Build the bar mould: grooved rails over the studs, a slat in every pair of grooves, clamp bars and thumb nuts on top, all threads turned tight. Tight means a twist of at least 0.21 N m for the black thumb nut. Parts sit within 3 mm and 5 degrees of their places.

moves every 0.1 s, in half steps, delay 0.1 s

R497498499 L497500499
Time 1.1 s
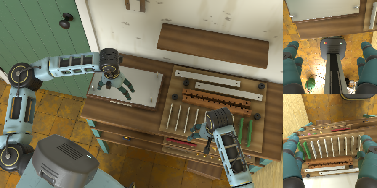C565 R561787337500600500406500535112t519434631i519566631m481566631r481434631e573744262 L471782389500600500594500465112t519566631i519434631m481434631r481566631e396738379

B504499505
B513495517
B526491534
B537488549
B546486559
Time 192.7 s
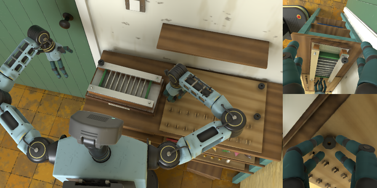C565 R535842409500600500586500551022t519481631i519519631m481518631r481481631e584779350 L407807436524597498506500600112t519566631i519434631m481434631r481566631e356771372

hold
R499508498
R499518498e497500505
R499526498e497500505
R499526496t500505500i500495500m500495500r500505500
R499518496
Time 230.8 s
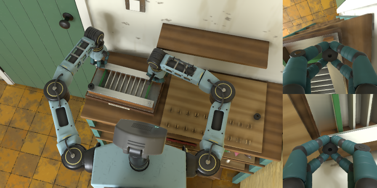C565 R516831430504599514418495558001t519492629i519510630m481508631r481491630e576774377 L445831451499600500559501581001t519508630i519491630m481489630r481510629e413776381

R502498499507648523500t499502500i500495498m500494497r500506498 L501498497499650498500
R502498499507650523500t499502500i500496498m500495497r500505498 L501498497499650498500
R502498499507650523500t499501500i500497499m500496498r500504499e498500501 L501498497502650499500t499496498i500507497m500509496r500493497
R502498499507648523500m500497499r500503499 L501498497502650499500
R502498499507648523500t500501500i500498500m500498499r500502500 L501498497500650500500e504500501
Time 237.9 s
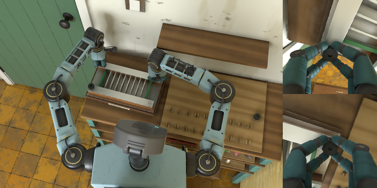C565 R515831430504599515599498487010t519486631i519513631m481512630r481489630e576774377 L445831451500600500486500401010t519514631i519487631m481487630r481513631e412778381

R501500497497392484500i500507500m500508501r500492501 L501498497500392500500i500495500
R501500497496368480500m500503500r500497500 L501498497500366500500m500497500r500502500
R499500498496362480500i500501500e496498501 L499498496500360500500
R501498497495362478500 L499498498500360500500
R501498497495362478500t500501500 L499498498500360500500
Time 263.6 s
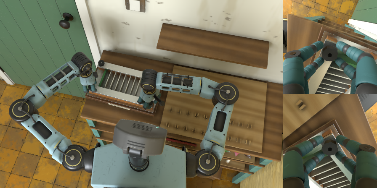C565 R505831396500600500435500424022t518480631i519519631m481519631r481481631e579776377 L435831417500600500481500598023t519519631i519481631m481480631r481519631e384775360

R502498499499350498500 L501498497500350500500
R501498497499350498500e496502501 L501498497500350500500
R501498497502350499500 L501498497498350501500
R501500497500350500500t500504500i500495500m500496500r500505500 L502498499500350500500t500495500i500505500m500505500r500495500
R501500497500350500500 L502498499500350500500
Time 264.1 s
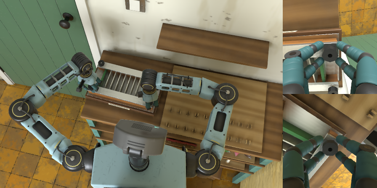C565 R505831397500600500550500413022t518481631i519519631m481519631r481481631e579778377 L435831417500600500401500514022t519519631i519481631m481480631r481519631e385774360

R501500497500376500500t500504500m500496500r500505500e498500501 L501498497500376500500t500495500i500506500m500505500
R501498497500424500500t500504500i500495500m500496500r500505500 L501498497500424500500t500495500i500506500m500505500r500495500
Rt500504500m500496500r500504500 Lt500499500i500501500m500501500r500499500
Rt500504500m500496500 Lt500495498i500509497m500509497r500492497
Rt500501499i500495498m500496499r500505498 Lt500490496i500515493m500515494r500485494
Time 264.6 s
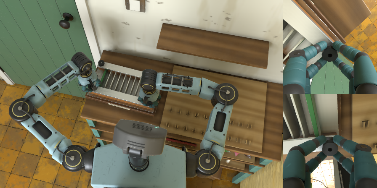C565 R505831396501600500593500463010t518487631i519513631m481514631r481487631e579778377 L435831417500600500414500450009t519513631i519487631m481487631r481513631e384774360

Rt500505498i500489495m500490496r500512495 L501498497t500489495i500517492m500517492r500483492
Rt500509495i500482491m500484492r500519491 Lt500491496i500515493r500484493
Rm500484492r500519491 Lm500513494r500486494
R503498497 L501494497i500513494r500487494
Lm500512495r500488495
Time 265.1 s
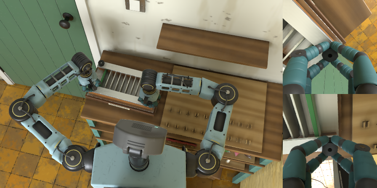C565 R506831396500600500593500463003t519491629i519510630m481510629r481489631e579778377 L435831418500600500414500450000t519508629i519492630m481492630r481509630e384774360

Rm500486493 Lt500494498i500512495m500511495
Rr500518491 Li500511495r500489495
Lt499496499i500508497m500507497r500492497
Lr500493497
R504498499503508501500 L501496497500508500500t499497499i500507498m500506498r500494498
R504498499503550501500 L501496497500550500500i500506498m500505498r500494498
R504498499500598500500 L501496497500598500500t500498499i500506498r500495498e503496503
R504498499500634500500 L501496497500634500500i500505498m500504499
R504498499500648500500 L501496497500646500500
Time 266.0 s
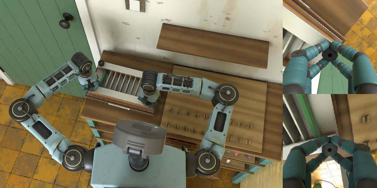C565 R506831396500600500575500434003t519491629i519510630m481510629r481489631e580778377 L435831417501600500402500482002t519509630i519490631m481491630r481510630e384774360

R504498499500650500500e502496499 L501496497500648500500t499498500
R504498499500652500500 L501498497500650500500r500495498
R504498499500652500500t500506498 L501498497502650499500i500505498r500496498
R504498499500652500500e500494500 L501498497502650499500t500499500i500504499m500503499r500497499
R504498499500650500500 L501498497502650499500i500503499m500502499
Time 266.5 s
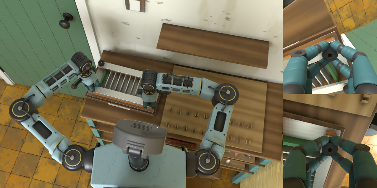C565 R506831396500600500474500404003t519491629i519510630m481510629r481489630e580778377 L435831417501600499441501581002t519509631i519490631m481491631r481510631e384775360

R504496499500650500500e497486499 L501498497500650500500t499500500i500502499r500498500
R504498499500652500500 L501498497500650500500m500501500e503498501
R504496499501652502500 L501498497502650499500t499501500
R504496499501652502500 L501498497502652499500i500501500
R504496499501652502500 L503498497502652499500
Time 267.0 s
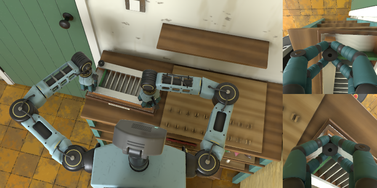C565 R506831396500600500402500482002t519491629i519510630m481510630r481489630e580775376 L435831417500600499547500588003t519509631i519490631m481490631r481511631e384775360

R504496499500652500500 L503498497500650500500r500498499
R504496499500652500500e498492501 L503498497500650500500m500500499
R504496499500650500500 L503498497500650500500
R504496499501650502500e499484498 L503498497502650499500
R504496499503652501500 L501498497502650499500
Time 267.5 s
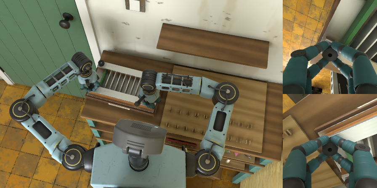C565 R505831396500600500441500581002t519491629i519510630m481510629r481489630e579774376 L435831417500600499600500495004t519509631i519489631m481490631r481511631e384776360

R504496499503652501500 L501498497500650500500e500502500
R504496499500652500500 L501498497500650500500m500501500
R504496499501650502500 L501498497500650500500
R504496499501652502500t499507497i500484492m500485493r500519490e499488498 L501498497500650500500
R504496499501652502500t499506498i500488495m500489495r500515493 L501498497500650500500r500499500
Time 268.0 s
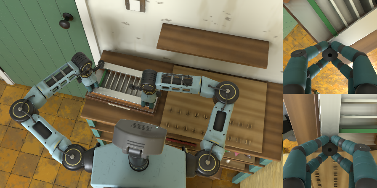C565 R505831396500600500548500588003t519491629i519510630m481509629r481489630e579772376 L435831418500600500539500408004t519509631i519489631m481490631r481511631e384777360

R504496499500652500500t500502499i500496498m500496498r500505498 L501498497500650500500t500503500i500499499m500498500r500501500e503498503
R504496499500634500500t500499500i500501500m500501500r500499500 L501498497500634500500t500507500i500494500m500494500r500505500
R503496497502552499500t500497500i500503500m500503500r500497500 L501498497500552500500t500509501i500492500m500491501r500508500
R503496497502456499500t500496500i500505500m500505500r500496500e500500500 L503498497500456500500t500508501i500493500m500491501r500507500
R501498497500384500500t500493501i500507501m500507501r500494500 L504498499500384500500m500493500
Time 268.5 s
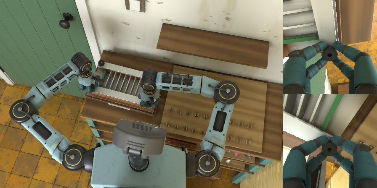C565 R506831396500600501597500524008t519488630i519512630m481512630r481486631e580771376 L435831417500600500459500409017t519517631i519484631m481484631r481516631e384777360

R501498497499356498500t500492501i500507501r500495500 L503498497500356500500t500502500m500497500
R501500497499350498500t499492501i500504501m500504501r500497500e499510503 L501498497500350500500
R502500499500348500500t500497501m500503501 L501498497500350500500m500501500
R501500497500350500500t500500501 L501498497500350500500e503494503
R501500497500350500500t500502500 L501498497500350500500
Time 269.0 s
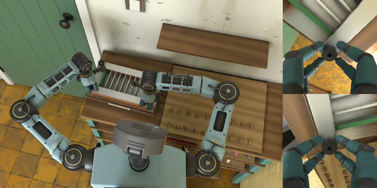C565 R506831396500600500526499596024t519479631i519519631m481518631r481480631e580773376 L435831417500600500559500419023t519520631i519481631m481480631r481519631e384777360

R501498497500350500500 L502498499500350500500
R502498499500350500500e498504501 L501498497500350500500
R502498499499350498500 L501500497501350502500e503496503
R502500499499350498500 L501498497499350503500
R501498497500350500500 L501498497500350500500
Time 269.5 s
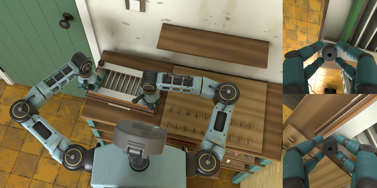C565 R506831396500600500424500566022t519481631i519519631m481519631r481480631e580774376 L435831417500600500598500519023t519520631i519481631m481481631r481519631e384776360

R501500497500350500500 L501498497500350500500
R501500497500350500500 L501498497500350500500e503492501
R501500497499350498500e496504501 L501498497498350501500
R501500497499350498500 L502498499500350500500
R501498497502350499500 L502498499501350502500
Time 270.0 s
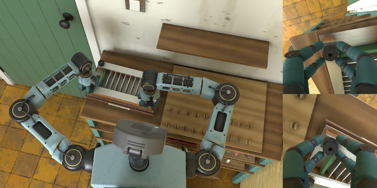C565 R506831396500600500408500460022t519481631i519519631m481519631r481480631e580776376 L435831417501600500526500597023t519520631i519481631m481481631r481519631e384775360

R501498497500350500500 L502498499501350502500
R501500497500350500500e498504501 L501498497498350501500
R502500499500350500500 L501500497500350500500e503494503
R502498499502350499500 L501500497500350500500
R501498497502350499500 L501498497500350500500
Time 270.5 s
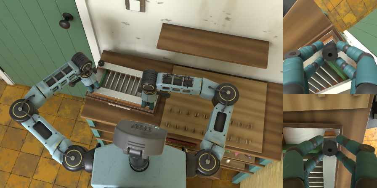C565 R506831396500600500496500400022t519481631i519519631m481519631r481480631e580777377 L435831417500600500424500565023t519520631i519481631m481481631r481519631e384774360

R501498497502350499500t500504500i500495500m500495500r500505500 L501498497500350500500t500494500i500505500m500505500r500495500
R501500497500350500500 L501498497500350500500e503496503
R501500497500366500500t500504500i500495500m500494500r500505500 L501498497500366500500t500494500i500505500m500505500r500495500
R501500497500450500500t500504500i500495500m500494500r500505500 L501498497500450500500t500495500i500505500m500505500r500495500
R502498499500546500500t500504500i500496500m500496500r500505500e502498499 L502498499500546500500t500498499i500503499m500503499r500497499
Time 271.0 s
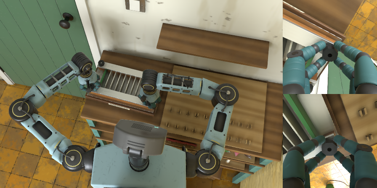C565 R506831396500600500582500443014t519484631i519515631m481515631r481485631e580779377 L435831417500600500404500472013t519514631i519485631m481485631r481515631e384774360

R502498499500618500500t500501500i500498499m500498499r500502499 L501498497500618500500t500494497i500509496m500510496r500491496
R502498499500644500500t500503498i500493496m500493496r500508496e500490500 L501498497500644500500t500491495i500514493m500515493r500485493e503500503
R502500499500650500500t500508496i500487493m500485492r500513493 L501498497500650500500t499490495i500515493m500517492r500483492
R501498497500650500500t500510495i500483492m500481491r500517492 L501498497500650500500
R504498499500650500500i500485493e500496500 L501496497500650500500m500516492
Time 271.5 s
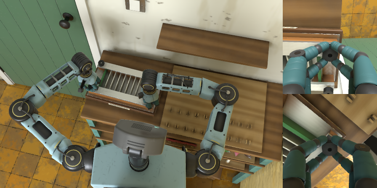C565 R506831396500600500529500404005t519489630i519510630m481512630r481489630e580778377 L435831417500600500407500537000t519508629i519492629m481489630r481510630e384774360

R504498499502650499500 L501496497500650500500i500512494
R504496499502650499500e502492499 L502496499500650500500
R504496499501652502500 L502496499502650499500
R504496501501652502500e497488499 L502496499502650499500
R504498501501650502500 L501496497502650499500e499500498
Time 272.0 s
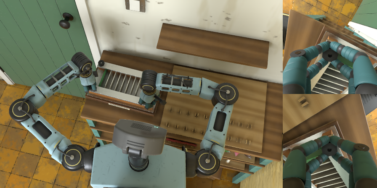C565 R505831396500600501426501432000t519492628i519507629m481511630r481490630e580777377 L435831417500600499493501600000t519507628i519492629m481490630r481510630e384775360

R504496501500650500500 L501496497500650500500
R504496499500650500500 L503496497500650500500
R504496499500650500500 L504496499500650500500
R506496498501650502500 L503496497502650499500
R506496498501650502500e502490499 L503496497502650499500e503502501
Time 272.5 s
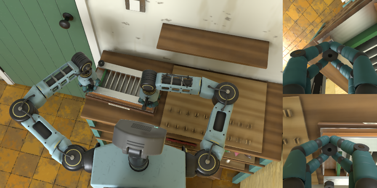C565 R505831396501600500412500548000t519492628i519507629m481510630r481491629e579775376 L435831417500600499592500540000t519507628i519492629m481490630r481510630e384776360

R506496498501652502500 L503496497502650499500
R506496498500652500500 L503496497500652500500
R506496498500650500500e497486499 L503496497500652500500
R505496496501650502500 L503496497500650500500
R503496497501650502500 L503496497500650500500e500498500
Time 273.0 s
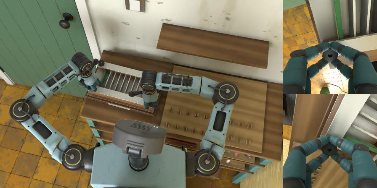C565 R505831397500600500494500600000t519492628i519507629m481509630r481491629e579774376 L435831418500600500582500443000t519507628i519492629m481490630r481510630e384777360

R503496497501650502500 L503496497500650500500
R503496497500650500500 L503496497500650500500
R503496497500650500500t499502500i500494497m500491496r500508496e497488499 L501496496499650498500t500498499i500506497m500510496r500491496
R503496497500642500500t499495502i500504501m500502500r500498500 L501496497499642498500t500506501i500496500m500499499r500502499
R503496497502600499500t499490502i500512502m500510501r500491501 L501496497500600500500t499511502i500489502m500492501r500509501
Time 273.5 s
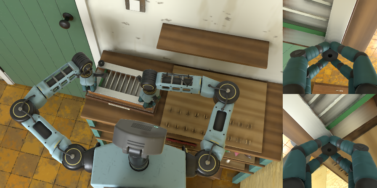C565 R506831397500600500592500539000t519491629i519507629m481509630r481490630e579771376 L435831418500600500473500404000t519508629i519492629m481489630r481510630e384777360

R501498497502554499500t500490502i500514502m500511501r500490501 L501498497500552500500t499511502i500489502m500491501r500509501
Rt500491502i500513502m500510501r500490502 Lt499510502i500490502m500492501r500509501
Ri500505501m500504500 L501500497t500504501i500496501m500496501r500504501
Rt500499500m500501500r500498500 Lt500500501m500499500
Rt500501500i500499500r500501500 Lt500499500
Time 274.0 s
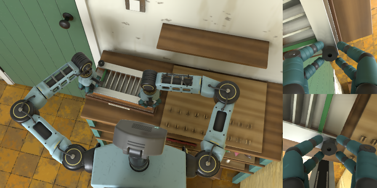C565 R506831397501600501600499505025t519479631i519520631m481520631r481479631e579770376 L435831417500600499443500418024t518521631i519480631m481480631r481520631e384778360

Rt500502500 Lt500499500r500499500
R501498497500472500500 L501498497500474500500
R501498497500424500500 L501498497500426500500e503494503
R501498497500380500500 L501498497501382502500
R501500497500358500500 L501498497501358502500
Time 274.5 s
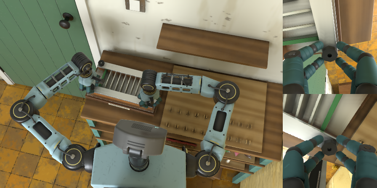C565 R506831396500600501592499540023t519481631i519520631m481520631r481481631e579771376 L435831417500600499474499403023t518520631i519480631m481480631r481519631e384777360

R501500497500352500500e503512501 L501498497501352502500
R501500497500350500500 L502498499500350500500
R501498497500350500500 L502498499500350500500e503496503
R502498499499350498500 L501498497500350500500
R502498499499350498500e496504501 L501498497501350502500
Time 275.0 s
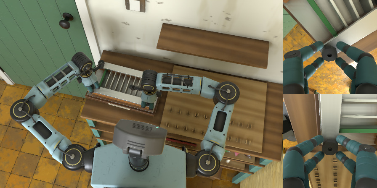C565 R506831396500600501504499600023t519481631i519520631m481520631r481481631e580774376 L435831417500600499576499435023t518520631i519480631m481480631r481519631e384777360

R502500499499350498500 L501498497501350502500e499492498
R501500497500350500500 L501498497501350502500
R501498497500350500500 L501498497500350500500
R501498497500350500500 L501498497500350500500
R501500497500350500500e496506501 L501500497501350502500
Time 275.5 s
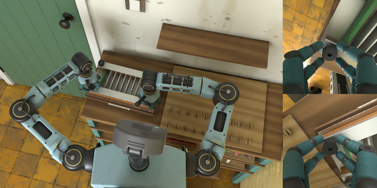C565 R506831396500600501417500557023t519481631i519520631m481520631r481481631e580775376 L435831417500600499596500530023t518520631i519480631m481480631r481519631e384776360

R501500497499350498500 L501498497501350502500e503494503
R501500497499350498500 L501498497501350502500
R501498497499350498500 L501498497500350500500
R501500497500350500500 L501500497500350500500
R501500497500350500500 L502500499500350500500
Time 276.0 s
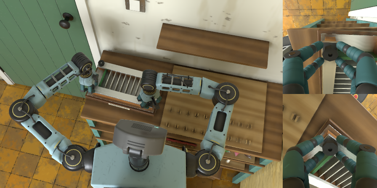C565 R506831396500600500413500450023t519481631i519520631m481520631r481481631e579776377 L435831417500600500515500599023t518520631i519480631m481480631r481519631e384775360

R502500499500350500500e500506500 L502498499500350500500e503494503
R501498497502350499500 L502498499500350500500
R501498497502350499500 L501498497500350500500
R501498497500350500500 L501498497498350501500
R501500497499350498500e498504501 L501498497498350501500e503494503
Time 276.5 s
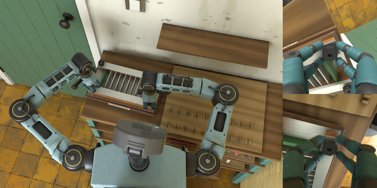C565 R506831396500600501508501400023t519481631i519520631m481520631r481481631e580778377 L435831417500600500417500556023t518520631i519480631m481480631r481519631e384775360

R499500498500350500500t500506500i500495500m500495500r500506500 L502498499500350500500t500495500i500505500m500505500r500495500
R499500498500350500500 L502498499500350500500
R501498497500404500500t500506500i500495500r500506500 L501498497500404500500t500494500i500505500r500495500
R502498499502500499500t500504500i500495500m500495500r500505500e502498499 L501498497500498500500t500494500i500505500m500505500r500495500
R501498497503588501500t500500499i500495500m500495500e502494499 L501498497500588500500t500498500i500505500r500496500
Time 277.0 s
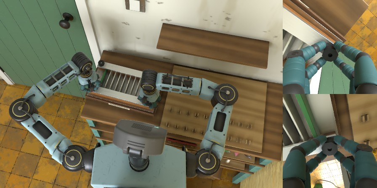C565 R506831396500600500587500450012t519487631i519515631m481515631r481486631e579779377 L435831417500600500407500463013t518514631i519485631m481485631r481514631e384774360

R501500497501634502500t500502499i500499499m500499499r500502499 L501498497500634500500t500497499i500503499m500503499r500497499
R501500497501648502500t500507498i500492497m500493497r500508497e502496499 L501500497500648500500t500494497i500508496m500508496r500491496
R501500497500650500500t500512496i500486494m500487494r500514493 L501500497500650500500t500490495i500514493m500514494r500484493
R501498497500650500500t500513494i500483491m500483492r500518491e500494500 L501498497502650499500t500490496i500516493m500514494r500483493
R501498497500650500500t499510496i500485493m500487494r500515493 L501498497502650499500t500490496i500516493m500514494r500483492
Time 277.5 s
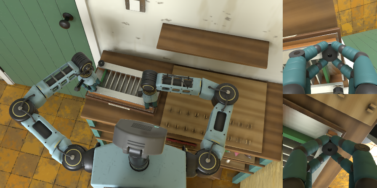C565 R505831396500600501496501400001t519492630i519509630m481509629r481492630e579778377 L435831417500600499424501565004t519509630i519489630m481490630r481511630e384775360

R501498497501650502500t499507497i500489495m500491496r500512495e499488498 L503498497500650500500i500517492m500514493
R501496497501652502500t499505498i500491496m500492497r500510496 L503498497500652500500e503500503
R501496497501652502500t499504498i500492497m500494498r500509496 L503496497500652500500t499492497i500516493m500513494
R501498497499650503500i500493498m500495498r500508497 L501496497502650499500t499493497i500515493
R501498497501650502500t499503499i500494498m500496498r500507497 L501498497502650499500
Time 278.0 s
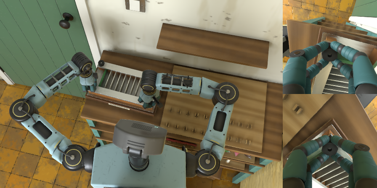C565 R505831396500600501413501451001t519492630i519509630m481509629r481492630e579776376 L435831418500600499516501599003t519509630i519489630m481490629r481511630e384775360

R501498497501650502500i500495498r500506498 L501498497500650500500i500514494m500511495r500485493
R501498497500650500500m500497499 L501498497500650500500t500494497i500513494e503498503
R501498497501650502500t500503499i500496498r500505498 L501498497500650500500
R501498497501650502500t500502499m500497499e499490498 L501498497500650500500r500486493
R501498497501650502500i500496498m500498499r500504498 L501498497500650500500t499494497i500514493r500485493
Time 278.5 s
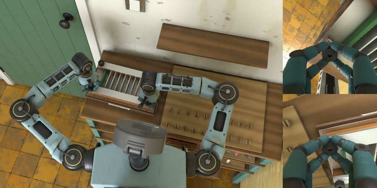C565 R505831396500600501418500557003t519491630i519510630m481510630r481491631e579775377 L435831418500600499596500529003t519509630i519489630m481490630r481511630e384776360

R501498497501650502500i500497499 L501498497499650498500e500500500
R501498497501650502500 L501498497499650498500t499493497i500516492m500512494r500484492
R501498497501650502500i500495498m500497499r500505498 L501498497499650498500t499492497m500513494r500483491
R501498497501650502500t499503499m500496499r500506498 L501498497502650499500m500514494
R501498497501650502500i500494498e499488498 L501498497500650500500r500482491
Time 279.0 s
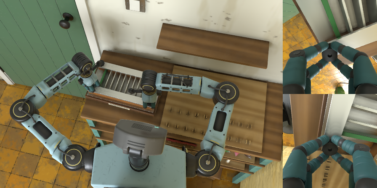C565 R505832396500600501516499599003t519491630i519510630m481510630r481491630e579773376 L435831417500600499568500426003t519509630i519490630m481490630r481511630e384776360

R501498497500650500500 L501498497500650500500r500483491
R501498497500652500500t500502499i500496498m500497499r500504498 L501498497500652500500t500496498i500508496m500507497r500491496e503496503
R501498497501652502500t500497500i500501499m500502500r500498499 L501498497500652500500t500501500i500501500m500500499r500501500
Rt500491501i500507501m500507501r500492501 Lt500502500i500498500m500498500r500502500
R501498497500506500500t499490501i500509501m500509501r500490501 L501498497500506500500t500504500i500496500m500496500r500503500
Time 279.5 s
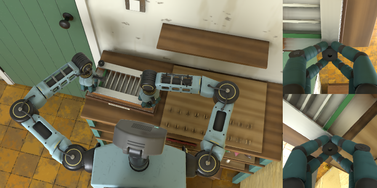C565 R505832396500600501598500522008t519488630i519512630m481512630r481489630e579771376 L435831417500600500457500410006t519510630i519488630m481489630r481513631e384777360

R501498497500420500500t499491501i500509501m500509501r500490501 L501498497500420500500t500507500i500494500m500493500r500506500
R501500497500374500500t500496500m500505500e503510501 L501498497500374500500t500509501i500492500m500491501r500507500
R504500499500362500500t500499500i500502500m500502500r500498500 L501498497500362500500t500506501i500495501r500504500
R502500499500360500500 L501498497500360500500i500498501m500497501
R501498497500360500500i500499500e496506501 L501498497500360500500
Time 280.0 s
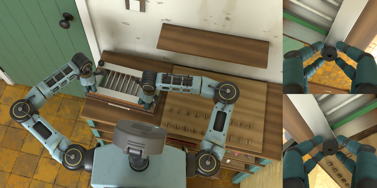C565 R506831396500600500562500579024t518480631i519520631m481520631r481480631e579772376 L435831417500600500523500403022t519519631i519481631m481480631r481519631e384777360

R501498497500360500500 L502498499500360500500m500501500e503496503
R501498497502360499500 L502498499500360500500m500501500
R502498499500360500500 L501496497501360502500
R502500499499360498500 L501498497501360502500
R502500499499362498500 L501498497501362502500
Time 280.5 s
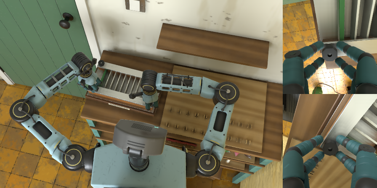C565 R505831396500600500463500593023t518480631i519519631m481520631r481480631e580774376 L435831417500600500596500472023t519519631i519481631m481481631r481519631e384776360

R501500497500362500500e498506501 L501498497500362500500e500494500
R501498497500360500500 L501498497500360500500
R501498497500360500500 L501498497500360500500
R501498497500360500500 L503498497500360500500
R501500497500360500500e496504501 L502498499500360500500
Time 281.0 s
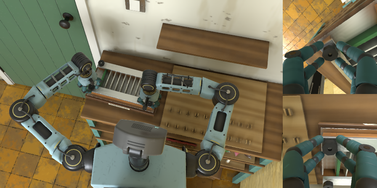C565 R505831396500600500401500514023t518480631i519519631m481520631r481480631e580776376 L435831417500600500572500569022t519519631i519481631m481481631r481519631e384776360

R501500497502360499500 L502498499501360502500e503494503
R501500497502360499500t500505500i500495500m500495500r500506500 L501498497499360503500t500495500i500505500m500504500r500496500
R501498497501362497500 L501498497498362501500
R502498499499386498500t500505500i500495500m500495500r500506500 L501500497500386500500t500495500i500505500m500504500
R502498499500430500500t500505500i500495500m500495500r500505500 L502498499500430500500t500495500i500505500m500504500r500496500
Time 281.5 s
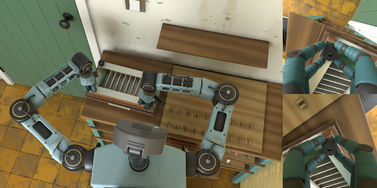C565 R506831396500600500444501417014t518485631i519515631m481515631r481485631e579777377 L435831417500600500469500595013t519515631i519485631m481484631r481516631e384775360

Rt500504500i500496500m500495500r500501500 Li500504500m500504500r500496500
Rt500504499i500494498m500495498r500506498 Li500503500m500504500
Rt500508497i500488495m500488495r500513495 Lt500498499i500504498m500502499r500498499
Rt500511495i500485493m500485493r500517493 Lt500495497i500509496m500507497r500494497
Rt500507497i500490496m500490496r500511496 Lt500493497i500512495m500510496r500490496
